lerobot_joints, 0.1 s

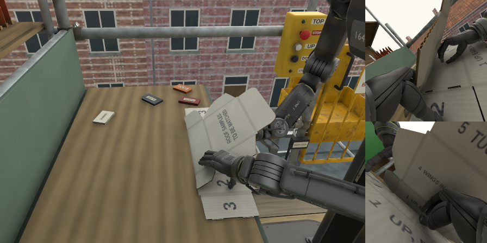R joints -15 23 -37 89 -120 -41 137, 411 -129 35, 81 10 -58, 58 6 82, 7, tips 14 33 103, 18 52 105, 3 53 105, -11 54 102, -23 55 92. L joints 9 21 -37 93 58 -40 -39, 442 6 47, 11 -33 -94, -50 80 -34, 81, tips 12 8 103, 18 -89 104, 3 -89 105, -11 -90 102, -23 -87 86. Torso joints 841. Base. Camera 605 507 559, -10 -83 -56, -99 11 1
{"right_j1.pos": -15.2, "right_j2.pos": 22.9, "right_j3.pos": -36.7, "right_j4.pos": 88.8, "right_j5.pos": -119.7, "right_j6.pos": -41.1, "right_j7.pos": 136.5, "right_grip.pos": 9, "right_thumb_x.pos": 13.9, "right_thumb_y.pos": 32.8, "right_thumb_z.pos": 103.0, "right_index_x.pos": 17.6, "right_index_y.pos": 52.5, "right_index_z.pos": 105.4, "right_middle_x.pos": 3.3, "right_middle_y.pos": 53.1, "right_middle_z.pos": 105.0, "right_ring_x.pos": -10.9, "right_ring_y.pos": 53.6, "right_ring_z.pos": 102.0, "right_little_x.pos": -23.1, "right_little_y.pos": 55.0, "right_little_z.pos": 91.7, "left_j1.pos": 9.5, "left_j2.pos": 20.8, "left_j3.pos": -36.8, "left_j4.pos": 92.7, "left_j5.pos": 58.2, "left_j6.pos": -40.1, "left_j7.pos": -39.3, "left_grip.pos": 100, "left_thumb_x.pos": 12.3, "left_thumb_y.pos": 7.6, "left_thumb_z.pos": 103.3, "left_index_x.pos": 17.8, "left_index_y.pos": -89.1, "left_index_z.pos": 104.2, "left_middle_x.pos": 3.3, "left_middle_y.pos": -89.5, "left_middle_z.pos": 105.4, "left_ring_x.pos": -10.5, "left_ring_y.pos": -90.3, "left_ring_z.pos": 102.2, "left_little_x.pos": -23.4, "left_little_y.pos": -86.7, "left_little_z.pos": 86.4, "t1.pos": 841.2, "forward.pos": 0.0, "left.pos": 0.0, "turn_left.pos": 0.0}

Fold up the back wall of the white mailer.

{"right_j1.pos": -15.0, "right_j2.pos": 22.9, "right_j3.pos": -37.1, "right_j4.pos": 87.6, "right_j5.pos": -119.9, "right_j6.pos": -41.2, "right_j7.pos": 137.0, "right_grip.pos": 56, "right_thumb_x.pos": 7.0, "right_thumb_y.pos": -4.6, "right_thumb_z.pos": 104.2, "right_index_x.pos": 17.4, "right_index_y.pos": 52.3, "right_index_z.pos": 105.9, "right_middle_x.pos": 3.3, "right_middle_y.pos": 52.3, "right_middle_z.pos": 105.6, "right_ring_x.pos": -10.9, "right_ring_y.pos": 53.5, "right_ring_z.pos": 102.0, "right_little_x.pos": -23.0, "right_little_y.pos": 54.9, "right_little_z.pos": 91.7, "left_j1.pos": 9.8, "left_j2.pos": 20.4, "left_j3.pos": -37.4, "left_j4.pos": 91.5, "left_j5.pos": 58.1, "left_j6.pos": -40.4, "left_j7.pos": -39.8, "left_grip.pos": 86, "left_thumb_x.pos": 14.3, "left_thumb_y.pos": 6.8, "left_thumb_z.pos": 103.3, "left_index_x.pos": 20.9, "left_index_y.pos": -76.8, "left_index_z.pos": 108.0, "left_middle_x.pos": 3.4, "left_middle_y.pos": -89.2, "left_middle_z.pos": 105.3, "left_ring_x.pos": -10.5, "left_ring_y.pos": -90.3, "left_ring_z.pos": 102.3, "left_little_x.pos": -23.7, "left_little_y.pos": -87.5, "left_little_z.pos": 85.2, "t1.pos": 839.8, "forward.pos": 0.0, "left.pos": -0.1, "turn_left.pos": 0.0}
